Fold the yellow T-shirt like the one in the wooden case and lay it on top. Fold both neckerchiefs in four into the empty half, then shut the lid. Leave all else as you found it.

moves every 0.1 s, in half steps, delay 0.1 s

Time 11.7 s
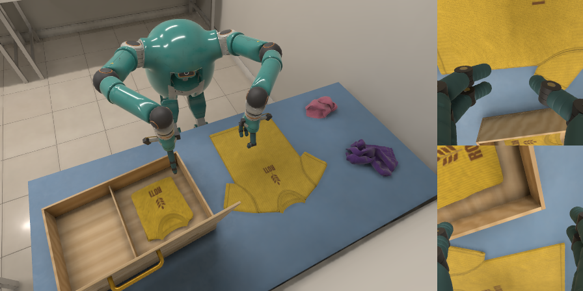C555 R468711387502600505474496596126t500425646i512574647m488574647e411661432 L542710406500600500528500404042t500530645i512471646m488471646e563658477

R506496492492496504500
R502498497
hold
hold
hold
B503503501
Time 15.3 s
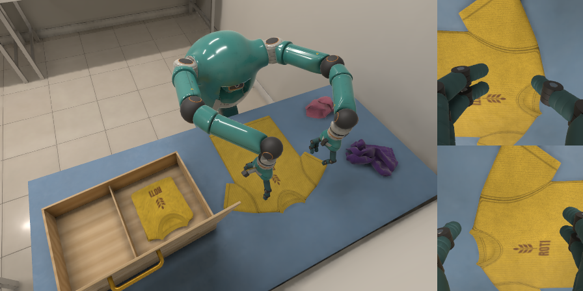C555 R551722364500600500458500591112t500437647i512566648m488566648e489667404 L620722395500600500542500409048t500533645i512468646m488468646e628665469

R506530492t500505499i500492499m500492499 L506528492i500498500m500498500
R506528492t500505498i500493498m500493498 L507530490
R504528491t500502500i500499500m500499500 L507530490t500502500i500498500m500498500
R507530490t500514501i500490501m500490501 L506528492
R507530490t500501500i500496500m500496500 L506528492i500498500m500498500
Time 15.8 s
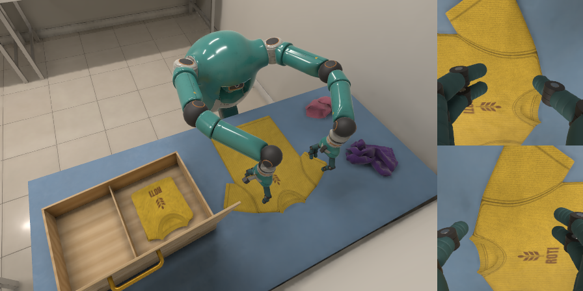C555 R553730361500600500458500591094t500445646i512556647m488556647e491672403 L621730393500600500542500409052t500535645i512466646m488466646e627669467

R506528492t500506499i500492499m500492499 L506530492
R506528492t500502500i500498500m500498500 L504530491t500502500
R506530492t500498499i500499499m500499499 L505528489
R506530492t500505500i500496500m500496500 L507530490i500498500m500498500
R504530491t500509499 L506530492
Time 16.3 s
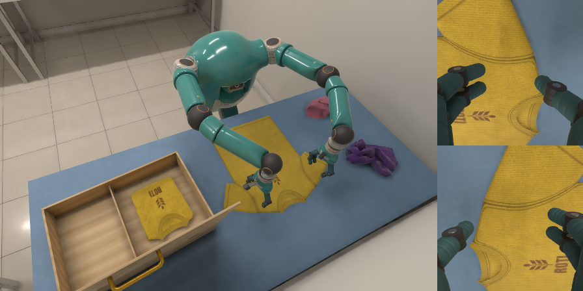C555 R555738359500600500458500591083t500449646i512549647m488549647e495676403 L623738390500600500542500409055t500537645i512464646m488464646e626674464

R506528492t500511500i500492500m500492500 L506528492500498500500t500502500i500498500m500498500
R506528492t500501500i500499500m500499500 L507528490
R506528492t500504500i500493500m500493500 L506528492t500500501i500500501m500500501
R503524495t500502500i500497500m500497500 L503524495t500495500i500503500m500503500
R501518498t500504500i500495500m500495500 L501520498t500497500
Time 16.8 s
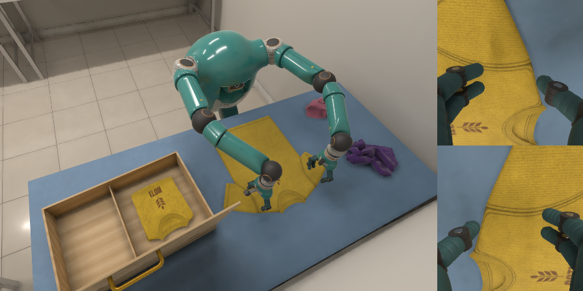C555 R556746357500600500458500591065t500459646i512541647m488541647e498681404 L624746388500600500542500409056t500537645i512463647m488463647e624679462

R500516500t500505500i500495500m500495500 L500516500t500495499i500505499m500505499
R500516500t500505500i500495500m500495500 L500516500t500488498i500510499m500510499
R500516500t500505500i500495500m500495500 L500516500t500497500i500502500m500502500
R500516500500498500500t500505500i500495500m500495500 L500518500t500491499i500507499m500507499
R500516500t500505500i500495500m500495500 L500516500t500503502i500499501m500499501
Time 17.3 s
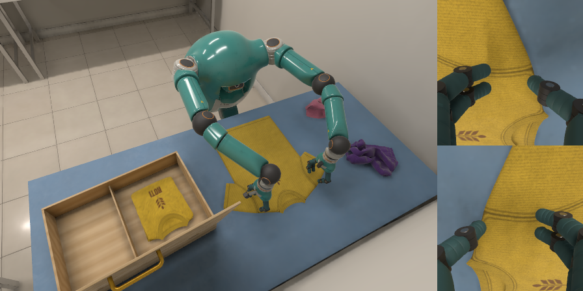C555 R556750357500600500458500591052t500465646i512535647m488535647e498684403 L624750388500600500542500409040t500528644i512471646m488471646e624682462

R500516500t500505500i500495500m500495500 L500516500t500501501i500501501m500501501
R500518500t500504500i500495500m500495500 L500516500t500499500i500501500m500501500
R500516500t500508498i500494499m500494499 L500516500t500501500i500501500m500501500
R500510500t500501500i500497500m500497500 Lt500501500
R500502500i500499500m500499500
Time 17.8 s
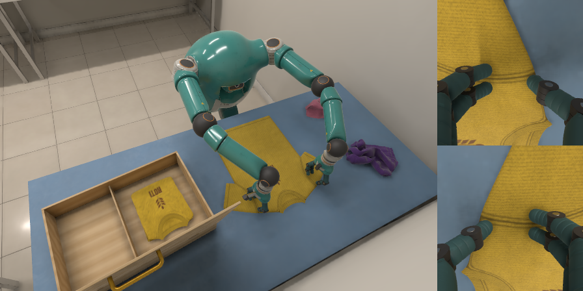C555 R556754357500600500458500591037t500473645i512528647m488528647e498686403 L624754388500600500542500409039t500529645i512472646m488472646e624684462

L500500500
Rt500499500
R500500500 L500502500
R500504500 L499504502
R500508500 L498508503
R499510502 L499510504
R499510502 L499510504
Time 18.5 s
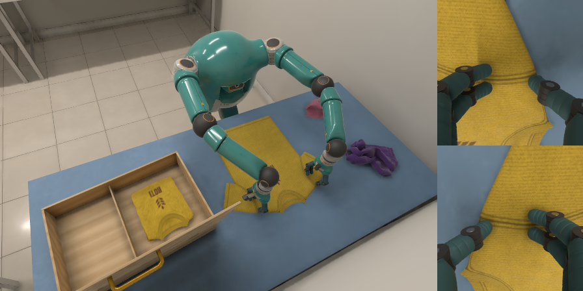C555 R556755357500600500458500591040t500471646i512528647m488528647e498686403 L624755388500600500542500409040t500529645i512472646m488472646e625684462

L499506502
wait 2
R500504500
hold
Rm500501500
R500506500
R500508500 L500504500
R500512500i500501500 L500508500
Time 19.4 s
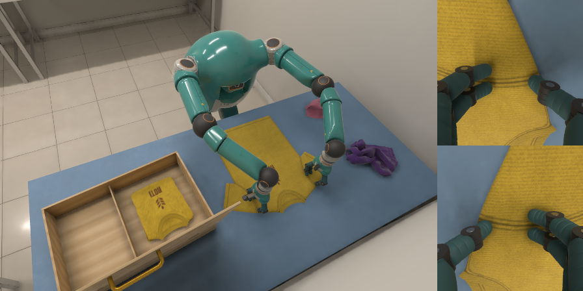C555 R556756357500600500458500591039t500471645i512527647m488527646e498687403 L624756389500600500542500409040t500529645i512472646m488472646e625685462

hold
Rm500501501
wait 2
R500508500 L501504498
R500506500 L501508498
Rm500502501
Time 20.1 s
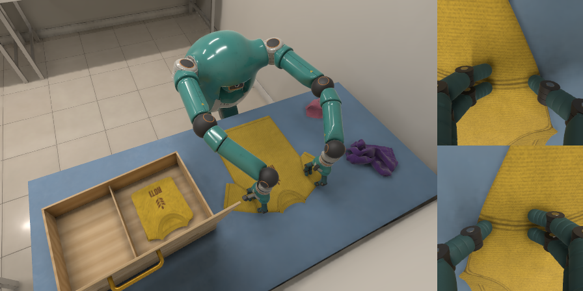C555 R556756357500600501458500591039t500471645i512527646m488527646e499687403 L624758389500600500542500409040t500529645i512472646m488472646e625685462

hold
Ri500502501
Rm500502502
Ri500501501m500501501 Lt500498500i500502500m500502500
Rt500507498i500495499m500496499 Lt500493498i500505499m500506499
Rt500513497i500490498m500491498 Lt500485495i500512497m500512497
Rt500516495i500488497m500488497 Lt500480494i500515496m500516496
Rt500510497 Lt500487497i500511498m500511498
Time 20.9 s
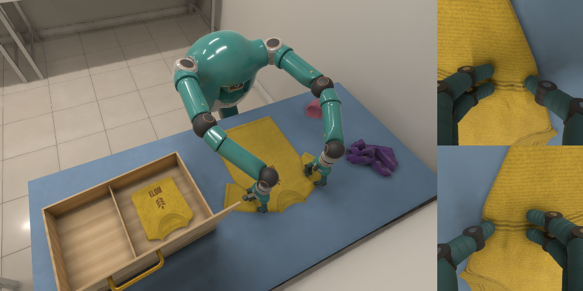C555 R556756357500600501458500591025t500480643i512522645m488522645e498687403 L624758389500600500542500409022t500519642i512479644m488479645e625686462

Rt500503500i500496500m500496500 Lt500497500i500504500m500504500
Rt500498502i500500501 Lt500502503i500501502
Rm500501501 Lt500504503i500499502m500499502
Rt500496502i500503502m500503502 Lt500505503i500497502m500497502
Rt500494502i500505502m500505502 Lt500509502i500493502m500493502
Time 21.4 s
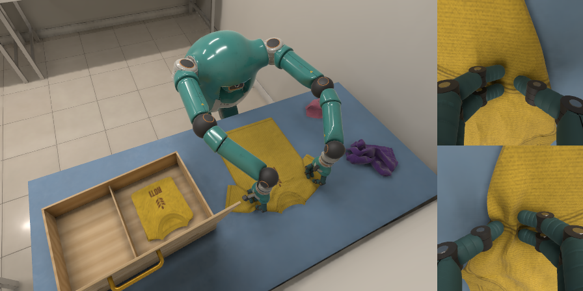C555 R556756357500600500458500591016t500483643i512516645m488516644e498687403 L624758389500600500542500409011t500514643i512486645m488486645e625686462

Rt500492502i500507502m500507502 Lt500511502i500491502m500491502
Ri500507502m500507502 Lt500510502i500491502m500491502
Ri500507502m500507502 Lt500508502i500491502m500492502
Ri500507501m500507501 Lt500504501i500492501m500493501
Rm500506501 Li500493501m500493501
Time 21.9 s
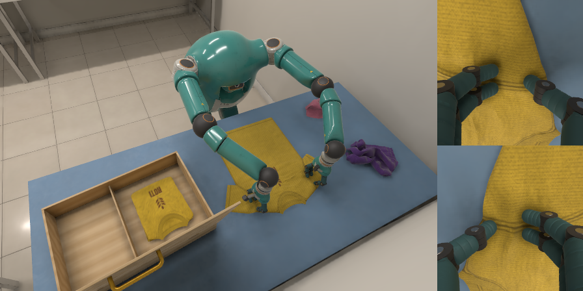C555 R556756357500600500458500591029t500476645i512522646m488522646e498687403 L624758389500600500542500409029t500524645i512478646m488478646e625685462

Ri500502500m500503501 Lt500501500i500497501m500498501
Rt500505499i500496500m500497500 Lt500496499i500503500m500503500
Rt500511497i500490498m500492498 Lt500491497i500508498m500508498
Rt500516494i500486496m500487496 Lt500486495i500511497m500511497
Rt500515494i500487496m500487496 Lt500486496i500511497m500512497
Rt500509497i500492498m500492498 Li500508498
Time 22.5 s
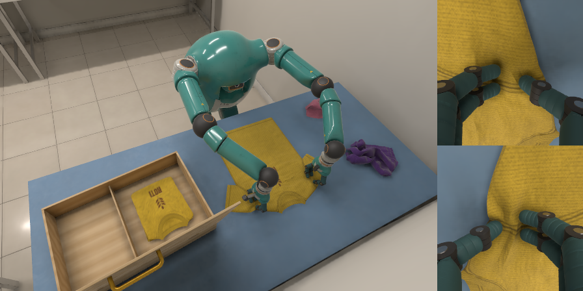C555 R556756357500600500458500591009t500488641i512513644m488514643e498687403 L624758389500600500542500409011t500513642i512485644m488485644e625686462

Rt500501501i500498501m500497501 Lt500497500i500504500m500504500
Rt500498503m500500502 Lt500501502i500501501
Rt500497503i500501502 Lt500503503i500499502m500499502
Rt500499501i500500501m500499501 Lt500503503
Rt500499501m500500501 Lt500503502
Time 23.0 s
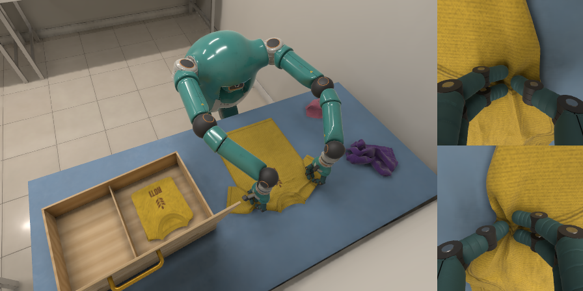C555 R556756357500600500458500591004t500489643i512510645m488511645e498687403 L624758389500600500542500409003t500511644i512490645m488490645e625686462

Rt500503499i500497500m500497500 Lt500500501i500500501m500500501
Lt500500501
Rt500509497i500493498m500493498 Lt500497499i500503500m500503500
Rt500511495i500491496m500491496 Lt500493497i500506498m500506498
Rt500517491i500486494m500486494 Lt500488494i500510496m500510496
Rm500486494 Lt500489495i500509497
Rt500520488i500485492m500483492 Lt500485492i500512495m500513494
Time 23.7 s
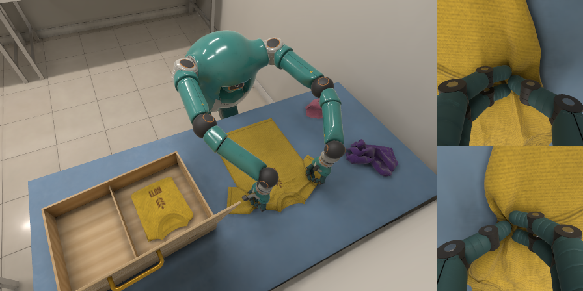C555 R556756357500600500458500591000t500493642i512506644m488508644e498687403 L624758389500600500542500409000t500504641i512496643m488495644e625686462

Rt500521488i500484492m500482492 Lt500483490i500515493m500515493
Lt500483490i500516492m500514493
Rt500521487 Lt500484490m500513493
Ri500484492m500482491 Lt500484490i500516492m500513493
Rt500522487
hold
Lt500484490m500513493
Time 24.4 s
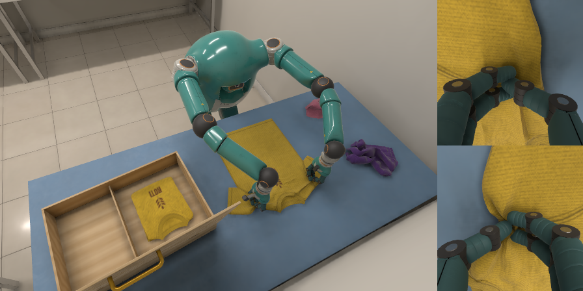C555 R556756357500600500458500591000t500494642i512505644m488507644e498687403 L624758389500600500542500409000t500499640i512498643m488501642e625686462

Lt500483489
Ri500483491 L500496500t500486491i500514493m500511494
L500488500502500501500t500496498i500505498m500503499
L500482500503500502500t500510504i500493502m500490503
L498482499503500502500t500515505i500489503m500487504
L498486499t500516504i500488502m500485503
L500492500502500501500t500512503
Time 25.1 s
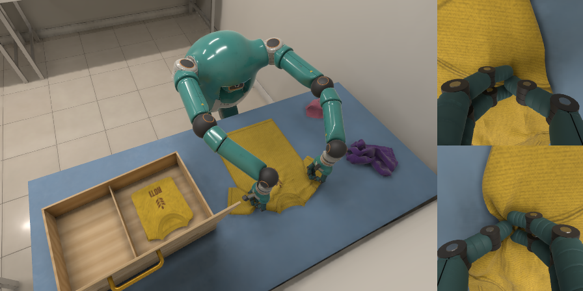C555 R556756357500600500458500591000t500494642i512505644m488507644e498687403 L624755389499600502542502409000t500509644i512491646m488492646e624684462

hold
hold
Lt500504500i500496500m500496500
Lm500497500
hold
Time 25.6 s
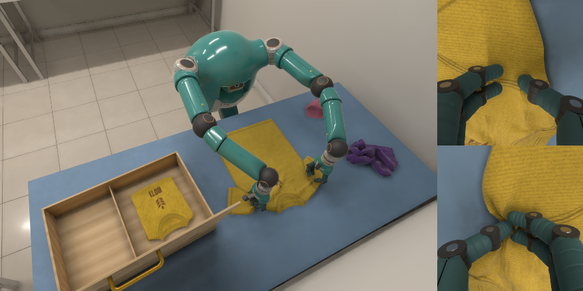C555 R556756357500600500458500591000t500494642i512505644m488507644e498687403 L624754389498600503542503409018t500519645i512483646m488483647e624684461

hold
Lt500503500i500497500m500497500
Li500497500
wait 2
Lt500503500i500496500m500496500
Li500497500
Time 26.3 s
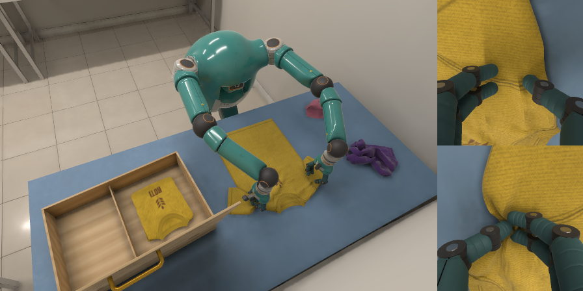C555 R556756357500600500458500591000t500494642i512505644m488507644e498687403 L624754389498600503542503409027t500523645i512478646m488478647e624684461

hold
Lm500499500
Lt500503500i500497500m500497500
Lt500503500
Li500497500
hold
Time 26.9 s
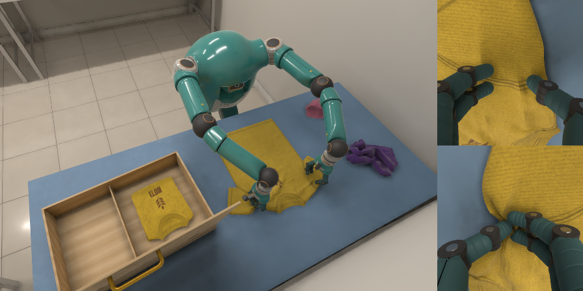C555 R556756357500600500458500591000t500494642i512505644m488507644e498687403 L624754389498600503542503410038t500528645i512473647m488473647e624684461

Lt500504500i500496500m500497500
Li500497500
hold
Lt500501500
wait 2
L499504492
L498506486
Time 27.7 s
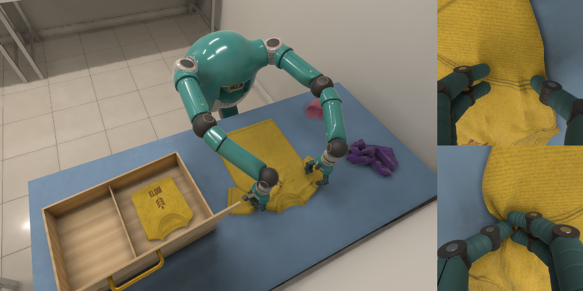C555 R556756357500600500458500591000t500494642i512505644m488507644e498687403 L624754389498600502542503410044t500532645i512470647m488470647e623685461

L497508483
L499508484
L499510492
L500512497
L501514498
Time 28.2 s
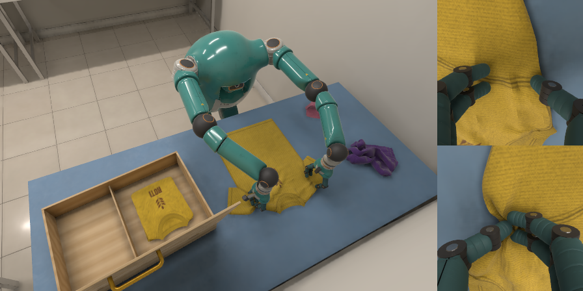C555 R556756357500600500458500591000t500494642i512505644m488507644e498687403 L623756386498600503542503409044t500532645i512470647m488470647e618688458

L500516500
hold
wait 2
Lt500497500i500502500m500503500
Lt500491498i500507499m500507498
Lt500485496i500512497m500512497
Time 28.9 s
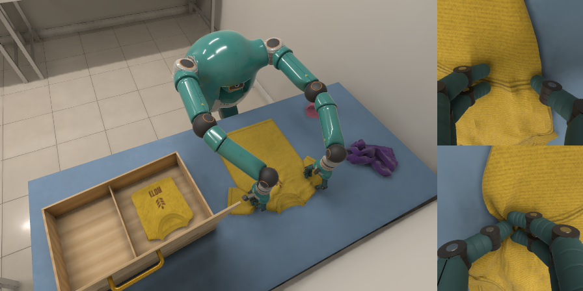C555 R556756357500600500458500591000t500494642i512505644m488507644e498687403 L623758386498600502542503409043t500531645i512470646m488471647e618689458

Lt500486496i500511497m500511497
Lt500490498i500509499m500509499
Lt500497500i500504500m500504500
Lt500501502i500501501m500502501
hold
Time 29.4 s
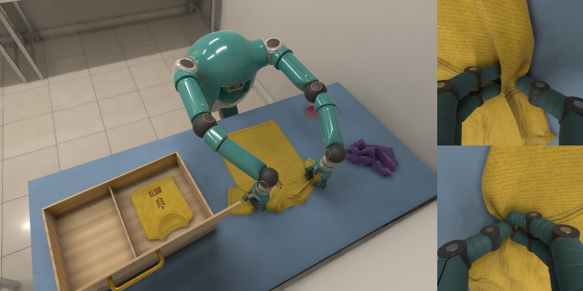C555 R556756357500600500458500591000t500494642i512505644m488507644e498687403 L623758386498600503542503409017t500517643i512483644m488483645e617689458

Lt500502501i500499501m500500501
L501504498t500503502i500498502m500498502
Li500497502
Lt500499500i500500501m500501500
Lt500494499i500502500m500503500
Lt500496499i500501500m500502500
Lt500494498i500504499m500505499
